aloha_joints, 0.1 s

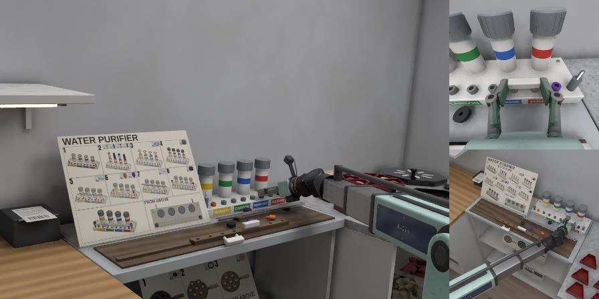R joints 26 86 129 129 55 -30 120, 910 -308 52, 94 0 -34, 0 -100 0, 59. Torso joints 546. Base. Camera -327 943 495, 75 -64 -17, -64 -77 6
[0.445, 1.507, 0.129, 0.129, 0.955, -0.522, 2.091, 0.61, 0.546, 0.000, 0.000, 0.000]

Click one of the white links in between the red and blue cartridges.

[0.445, 1.487, 0.130, 0.130, 0.980, -0.511, 2.062, 0.51, 0.546, 0.000, 0.000, 0.000]
